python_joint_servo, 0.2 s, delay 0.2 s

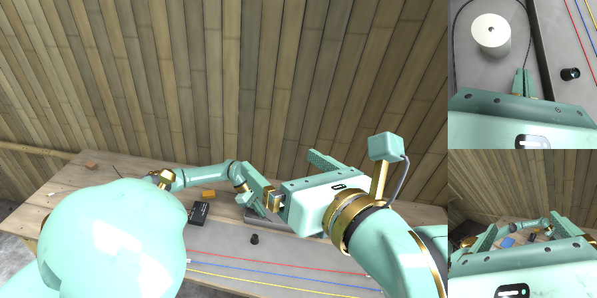R joints 101 40 -31 128 -109 77 17, 361 -45 569, 38 90 -20, 91 -40 -10, 110. L joints 70 28 -68 54 -97 72 -89, 630 148 24, 13 -64 -76, -98 -19 0, 2. Torso joints 292. Camera 95 -186 823, 55 56 -62, 71 -71 -1
right.servo_j([1.761, 0.698, -0.547, 2.237, -1.898, 1.338, 0.292])
right.gripper.move(0.110)
left.servo_j([1.220, 0.496, -1.183, 0.950, -1.697, 1.259, -1.546])
left.gripper.move(0.002)
torso.move(0.292)

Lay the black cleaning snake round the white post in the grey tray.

left.servo_j([1.222, 0.495, -1.183, 0.948, -1.697, 1.261, -1.548])
left.gripper.move(0.014)
